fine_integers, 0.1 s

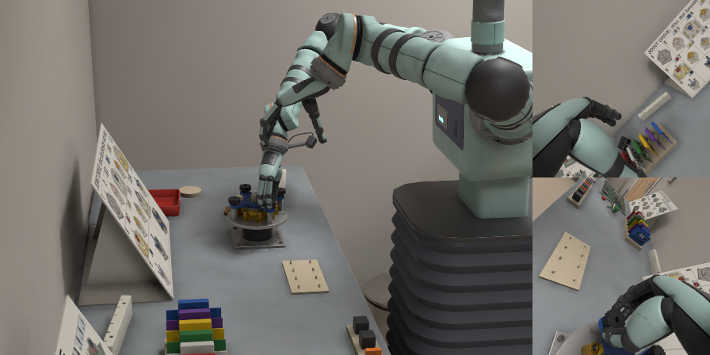R 424 -201 116, 0 -1 -100, 48 87 -1, 21, tips 14 23 104, 19 57 105, 3 57 105. L 436 240 404, 0 0 -100, -100 0 0, 81, tips 13 10 103, 18 -89 104, 3 -90 105. Base. Camera 646 1688 859, -11 -94 -34, -99 11 0
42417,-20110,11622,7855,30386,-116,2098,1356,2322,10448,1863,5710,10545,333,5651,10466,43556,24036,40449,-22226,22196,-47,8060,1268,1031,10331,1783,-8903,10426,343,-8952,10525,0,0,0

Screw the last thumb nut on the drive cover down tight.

42377,-20029,11566,11379,29272,-137,613,1456,3822,9948,1663,4410,10145,334,5251,10366,43729,24008,40410,-22220,22189,-39,8060,1267,1031,10331,1784,-8903,10426,343,-8952,10525,-5,-18,-4
